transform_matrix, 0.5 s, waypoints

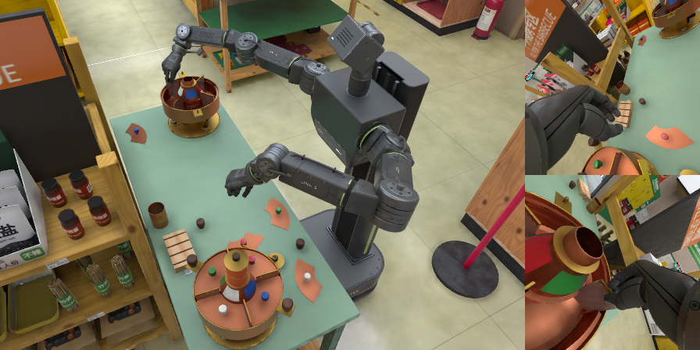R 486 -674 196, 23 -13 -97, 75 66 8, 0, tips 13 36 104, 19 45 105, 5 45 105, -9 36 47, -19 35 42. L 510 121 313, 0 0 -100, -69 72 0, 10, tips 12 -28 104, 20 -51 105, 6 -51 105, -9 -34 56, -19 -34 49. Base. Camera 775 791 1170, -30 -61 -74, -90 44 1
right matrix: -0.622 0.750 0.225 0.486 0.742 0.656 -0.133 -0.674 -0.248 0.084 -0.965 0.196; gripper: 0.000; thumb: 0.013 0.036 0.104; index: 0.019 0.045 0.105; middle: 0.005 0.045 0.105; ring: -0.009 0.036 0.047; little: -0.019 0.035 0.042
left matrix: -0.720 -0.694 0.002 0.510 -0.694 0.720 -0.001 0.121 0.000 -0.002 -1.000 0.313; gripper: 0.010; thumb: 0.012 -0.028 0.104; index: 0.020 -0.051 0.105; middle: 0.006 -0.051 0.105; ring: -0.009 -0.034 0.056; little: -0.019 -0.034 0.049
base: 0.000 0.000 0.000

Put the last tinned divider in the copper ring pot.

right matrix: -0.622 0.750 0.225 0.486 0.743 0.656 -0.133 -0.674 -0.247 0.085 -0.965 0.181; thumb: 0.019 0.074 0.078; index: 0.014 0.022 0.090; middle: 0.003 0.023 0.089; ring: -0.008 0.035 0.047; little: -0.018 0.034 0.043
left matrix: -0.720 -0.694 0.002 0.510 -0.694 0.720 -0.002 0.121 0.000 -0.003 -1.000 0.313; thumb: 0.012 -0.027 0.104; middle: 0.005 -0.051 0.105; ring: -0.009 -0.034 0.055; little: -0.018 -0.034 0.049
